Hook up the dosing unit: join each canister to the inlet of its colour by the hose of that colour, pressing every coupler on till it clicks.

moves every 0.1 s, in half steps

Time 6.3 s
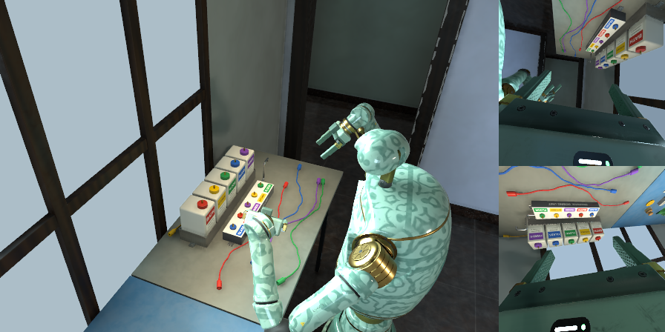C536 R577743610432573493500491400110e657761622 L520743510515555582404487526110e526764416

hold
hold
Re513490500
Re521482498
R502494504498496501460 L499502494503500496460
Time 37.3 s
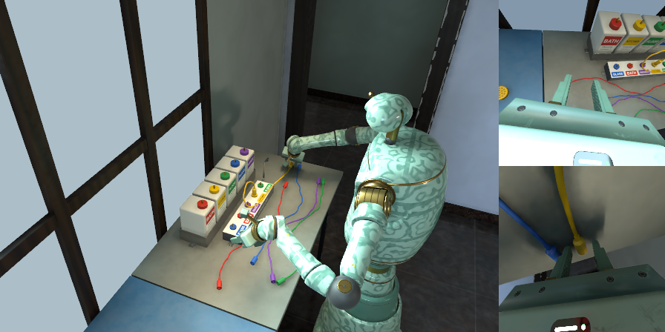C536 R563838718498589546406483529039e632767680 L495777520444568548565500576038e571747438

hold
R502502499
hold
R500502500500500500461
hold
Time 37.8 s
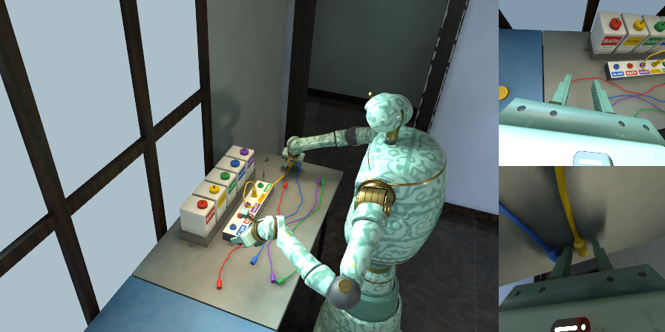C536 R563839718498588547406483529035e632767680 L495777520444568548565500576038e571747438

R500502500
hold
hold
hold
R500490500
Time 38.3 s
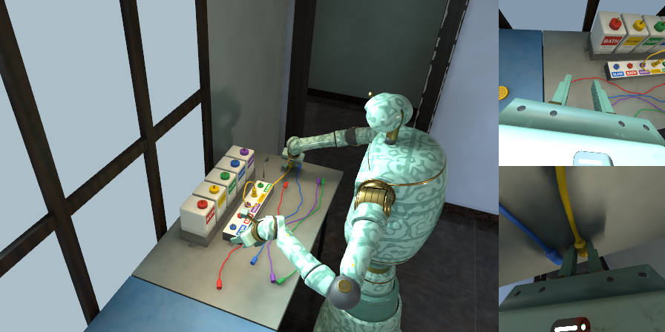C536 R562839718498588547406483529019e632767680 L495777520444568548565500576038e571747438

R500476500498502501500
R497450495495506507500
R491428487491510516500
R484410479482518525500
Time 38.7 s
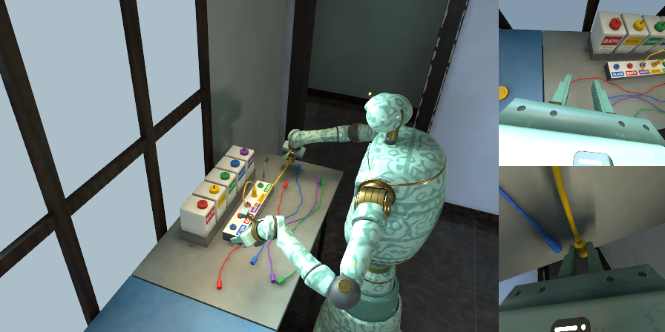C536 R561827716493590542409477535019e635764683 L495777520444568548565500576038e571747438

R480400470477524533500
R475396457475526538500
R473398444473528539500
R472402434473528539500
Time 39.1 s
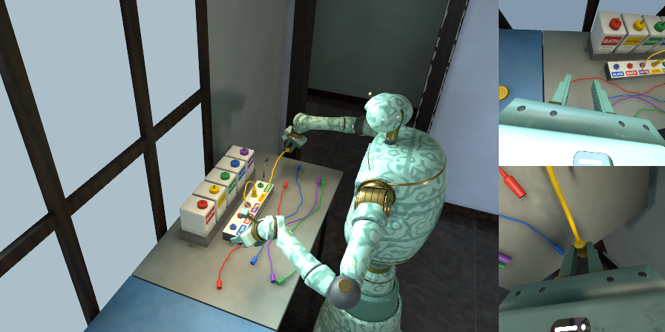C536 R556805706474592528427462558019e642757688 L495777520444568548565500576038e571747438

R471408423473526539500
R469414415473524539500
R467418411474524536500
R465422408476524535500
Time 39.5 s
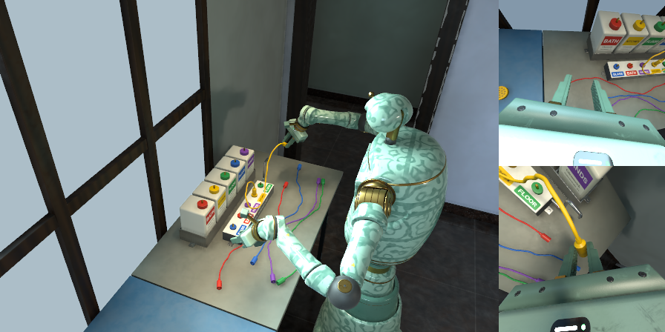C536 R549786688454587518452458577019e645754690 L495777520444568548565500576038e571747438

R465426403475522534500
R464430402477520533500
R461434401478520532500
R460438399479520529500
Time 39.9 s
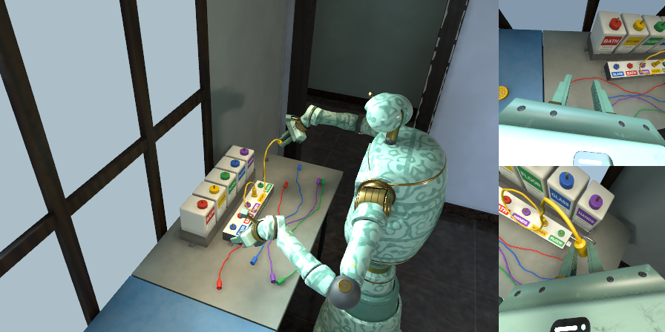C536 R541771667436576513475463589019e639755688 L495777520444568548565500576038e571747438

R460442399480518526500
R459446397482516525500
R457450398482516525500
R455456397483514523500e413524446
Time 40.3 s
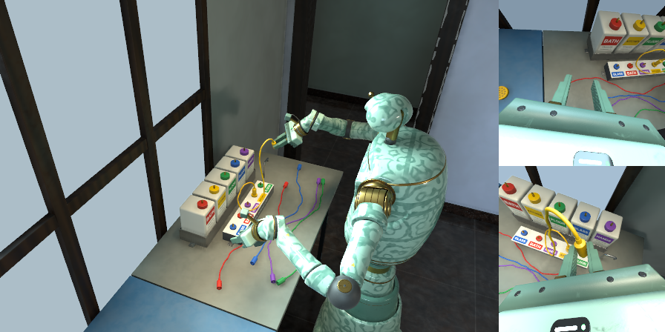C536 R532760645425565512492473596019e623759682 L495777520444568547565500576038e571747438

R450460397483512520500
R446466397485512519500
R442472399487512518500
R437480402488510515500
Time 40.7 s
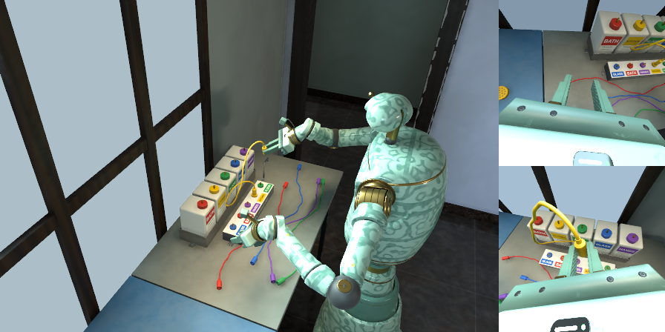C536 R520753622418556513504483598019e604762666 L495777520444568547565500576038e571747438

R431490408488508515500
R422502417488508515500
R415516429489508513500
R411532447490506512500
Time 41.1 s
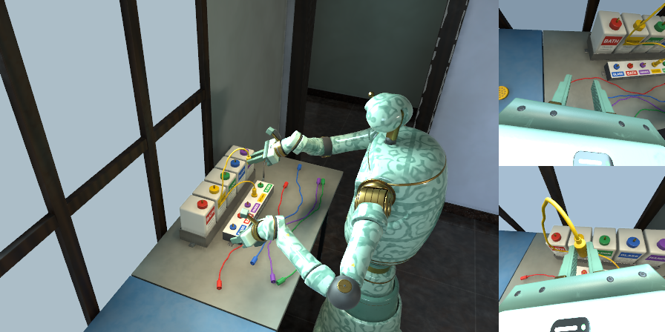C536 R503754605414549514512492599019e591763649 L495777520444568547565500576038e571747438

R408544467491504509500e474486464
R408558492493504508500e482484478
R412568513495504507500e486488482
R417570523494502506500
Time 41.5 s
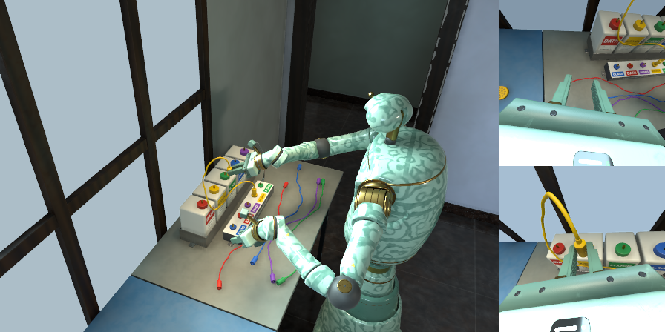C536 R483767603412545515516498599019e586759641 L495777520444568548565500576038e571747438

R422564528
R433552527498500501500
R445540520498500501500
R462526513
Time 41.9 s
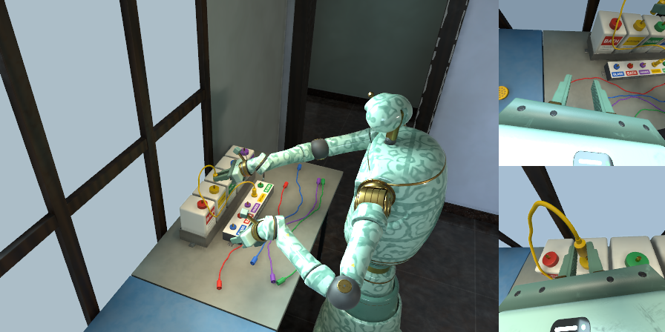C536 R469777607411544515516500599019e582756634 L495777520444568547565500576038e571747438

R478516509
R491508509
R498502505
hold
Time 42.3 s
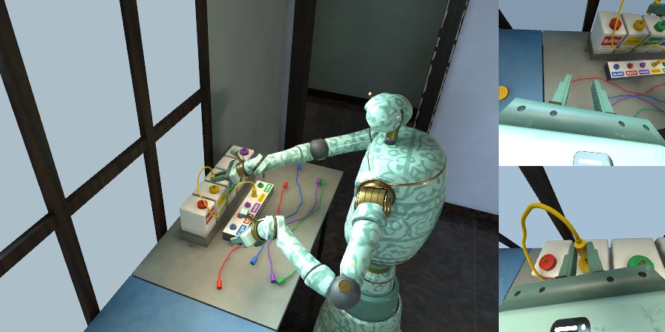C536 R467779607411544514516500599019e581755632 L495777520444568548565500576038e571747438

hold
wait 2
R503504501
R504512500
R506518499
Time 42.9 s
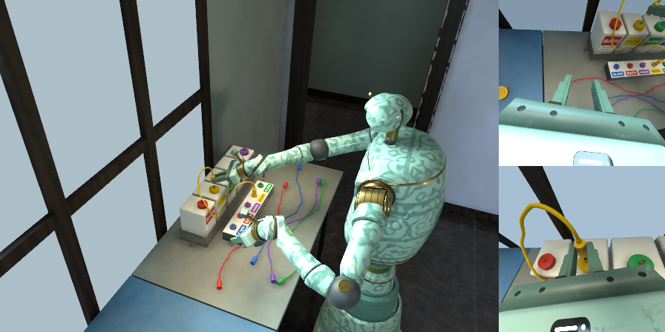C536 R467780608412544514516500599019e581755632 L495777520444568548565500576038e571747438

R509522500501500497500
R506522499
R502518499
R502514499
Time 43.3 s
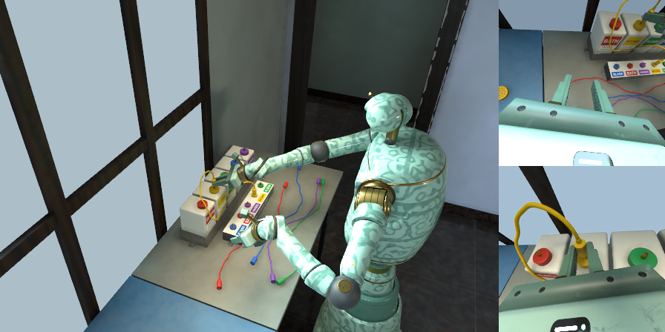C536 R468784607412545515516500599019e582757631 L495777520444568548565500576038e571747438

R502510499
hold
R501506502
hold
hold
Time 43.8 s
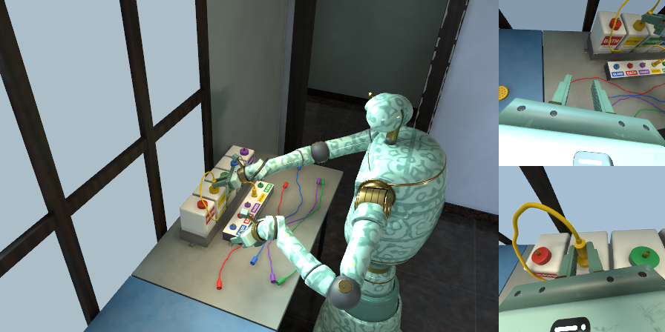C536 R468785607412545514516500599019e582758631 L495777520444568548565500576038e571747438

R501518502
R501530502e501500493
R501536502e500502491
R501544502e502506490
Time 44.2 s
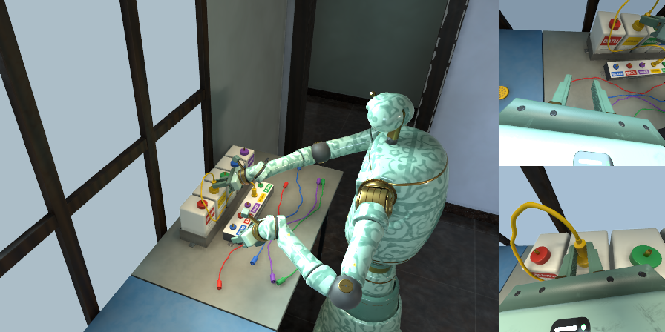C536 R468787607410542515516499599019e582757630 L495777520444568548565500576038e571747439

R501550502
R501552502
hold
hold
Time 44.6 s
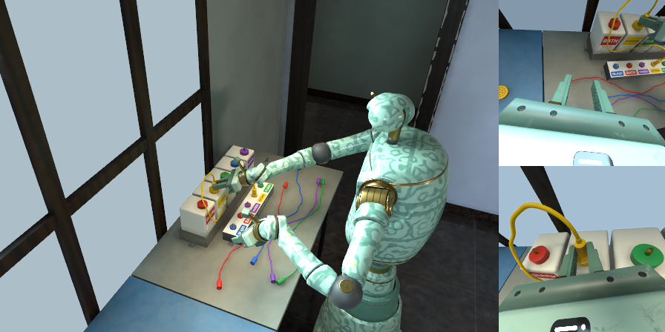C536 R468787607410540515516499599019e582758630 L496777520444568548565501576038e571747439

hold
hold
R501532502
R500516500
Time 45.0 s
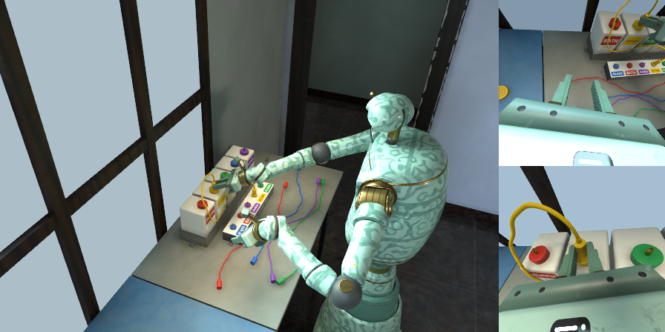C536 R468787607410542515516499599019e582758630 L495777520444568548565500576038e571747438

R500506500
R500496500
hold
hold
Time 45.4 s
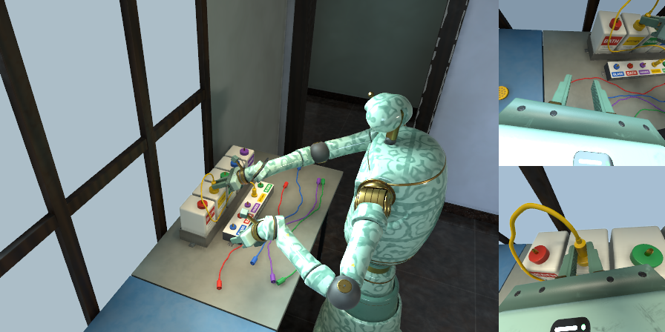C536 R468787607412545515516500599019e582758631 L495777520444568548565500576038e571747438

R502496499
hold
R502498499
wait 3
R503498501500500500520 L505504504497502499500
L507508510493506499500
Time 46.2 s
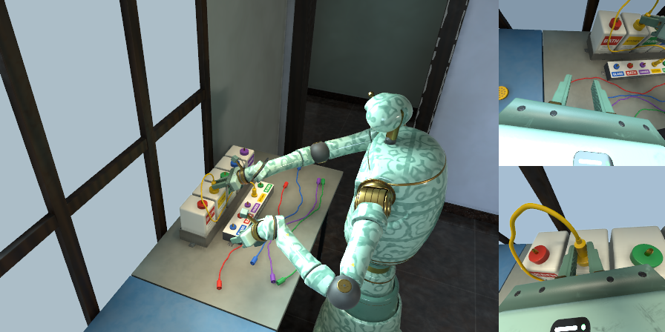C536 R468787607412545515516500599033e582758631 L495778521445569547566501575038e571747439

R507496501 L510514515487510500500
R513490500 L512520519481514499500
R528480497 L516524521480516497500
R543470491 L518524525480516497500
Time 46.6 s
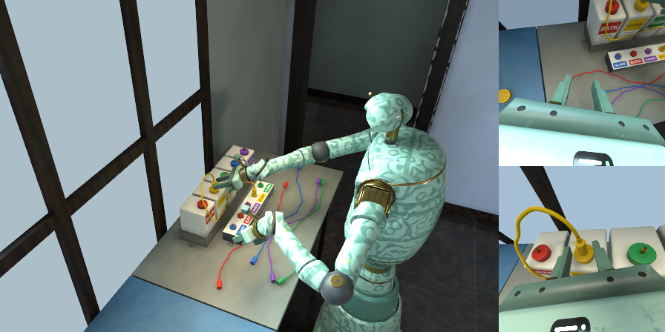C536 R471785607412545514516500599039e583759634 L497782524450575544573509568038e566746441

R560456489 L518524525478518498500
R572442487 L518524525477518499500
R579432487e524518537 L518524525478518498500
R587426488502500499500e521514532 L518524525478518498500
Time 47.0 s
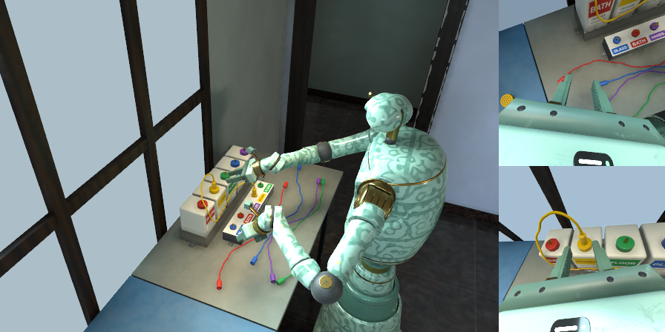C536 R486773604412545514516500599039e589764642 L501787530457582537581518556038e560753447

R591430497504498495500e521514527 L518524525479516500500
R595438509507496492500e521514527 L518524525479516500500
R599452525511492487500e525512534 L516524526478518498500
R599468543515488481500e530508543 L515524524478518498500
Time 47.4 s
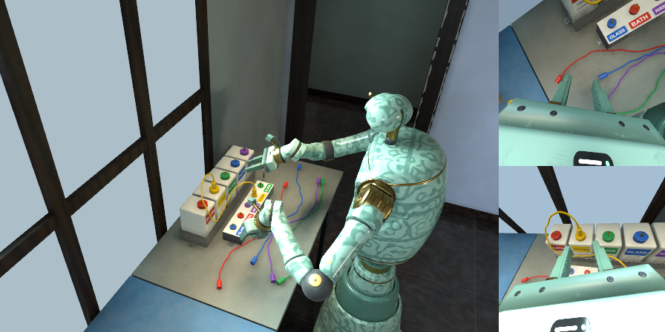C536 R506760606414549513512494599039e594767649 L504792535462588529588525541038e555759455

R597486560520484474500e534500552 L515522524477516499500
R594502570524482469500e539494561 L517522523477516499500
R586518581527480465500e546486571 L517524523478516498500
R578530588528478463500e555478575 L517524523478518498500
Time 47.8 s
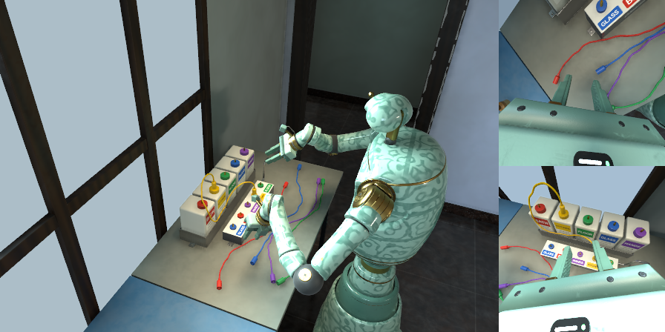C536 R526760621424564512496476597039e603767663 L508798540466592519592529525038e550763464

R574540592527478461500e563476573 L515522524478518498500
R569548597527478461500e567480567 L515524524478516498500
R563554598527476461500e569484558 L515526519478516498500
R559558598525476462500e570486547 L512526519478516498500
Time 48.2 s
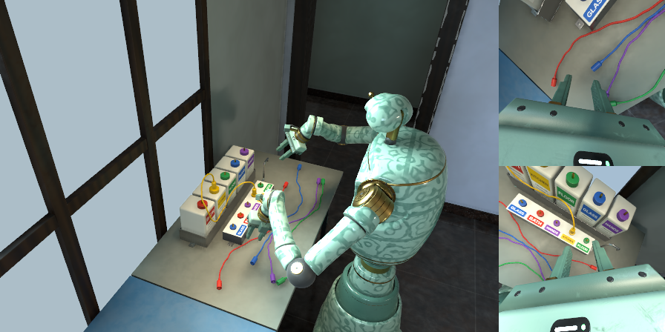C536 R541770642441580515471462588039e618763677 L511803545469595508595530507038e546766473

R556560597525478462500e567490537 L510528515478518498500
R553564596523478463500 L512532514478518498500
R550568594522478464500 L511532512479516500500
R547568593522478466500 L509532513479516500500
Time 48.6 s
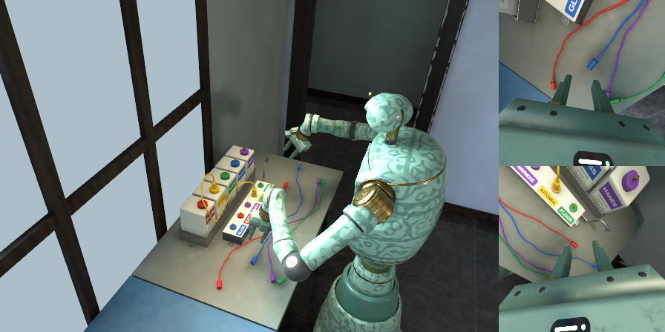C536 R552784662462590522445459573039e632761684 L513810548471595496595529490038e544769481

R546570591522478466500 L509532513478518498500
R545572589521476466500 L508532511478518498500
R543574590521476466500e533512498 L508532511478516498500
R542574589521476466500 L508530511478516498500
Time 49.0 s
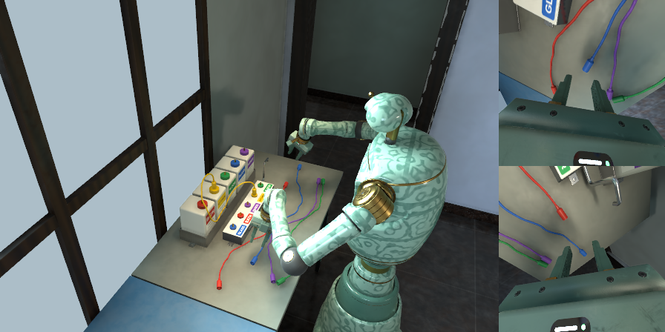C536 R561800682480593531424465555039e641762685 L515817551471594484593524473038e543771489

R541578582519476467500 L509530513479518500500
R541582578518478470500 L509530513479518500500
R539580570516480475500 L508530511479516500500
R537576562514482479500 L507526510481514499500
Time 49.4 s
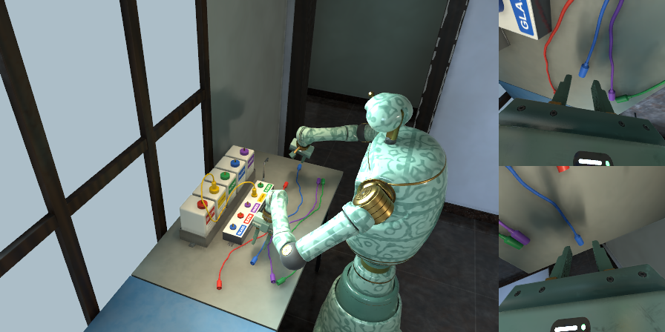C536 R570817700495591541410478537039e645765684 L516824554469591473589518458038e543774497

R529560546510486485500 L506520508486512499500
R517538527507492492500 L503512505490508498500
R508518511504496495500 L502506504
hold
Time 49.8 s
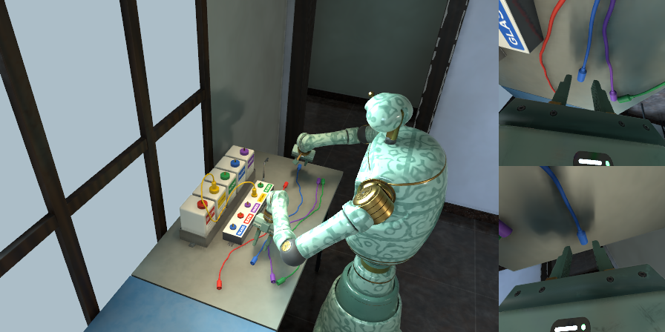C536 R574827707500589546406484530039e647766683 L517827555468589468586513451038e544775501

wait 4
R499498498
hold
hold
hold
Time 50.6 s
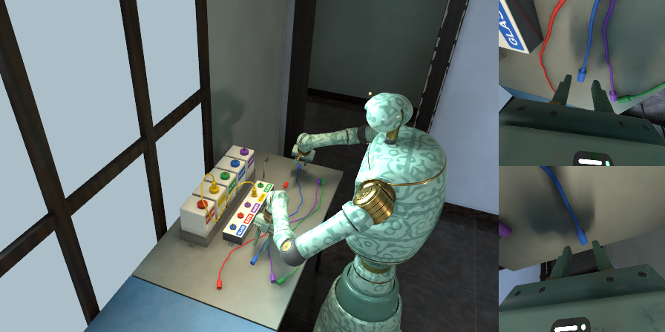C536 R574827707499589546406484530039e646766683 L517827555468589468586513451038e544775501

R500510509500498500500 L493508488500500500503
R500520521500496500500 L485518476500498500500
R499530528500494500500 L479528468500496500500
R501536531500494500500 L475536466500494500500
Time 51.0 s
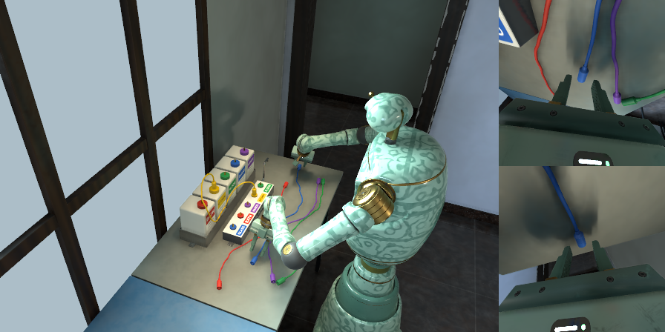C536 R574832711498589546405484527039e646767683 L514832550469589467587513453038e544775498

R500538522500496500500 L482538474500496500503
R500532509 L492534489501498502503
R501524502 L498526496501500502500
R502516499 L502518499
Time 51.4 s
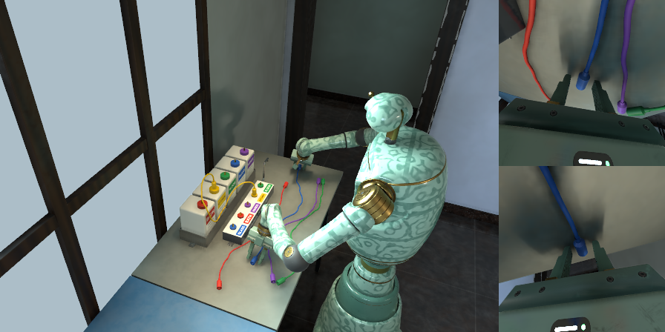C536 R574839713498589546405484525039e645769681 L512839548469589467588514454041e546777497

R502508499 L502510499
hold
hold
R499504498500500500461 L501504502500500500460
L501502502
